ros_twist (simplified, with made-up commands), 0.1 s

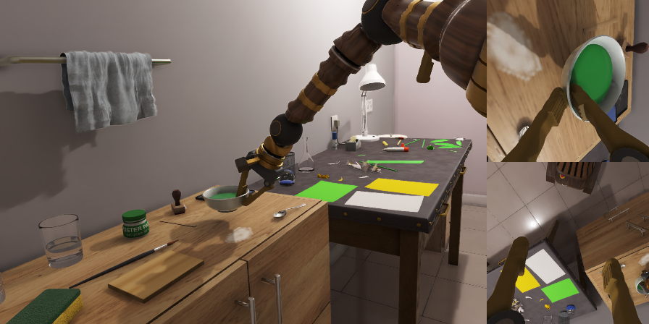R 430 33 330, 0 0 -100, 0 100 0, 100. L 598 446 67, 37 45 -81, 52 62 58, 4. Camera -241 549 340, 97 -12 -21, -14 -99 -7

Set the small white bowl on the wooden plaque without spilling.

right_twist: {linear: {x: 0.000, y: 0.000, z: 0.000}, angular: {x: 0.00, y: 0.00, z: 0.00}}
right_gripper: {position: 0.100}
left_twist: {linear: {x: -0.098, y: 0.066, z: 0.004}, angular: {x: 0.00, y: 0.00, z: 0.00}}
left_gripper: {position: 0.000}
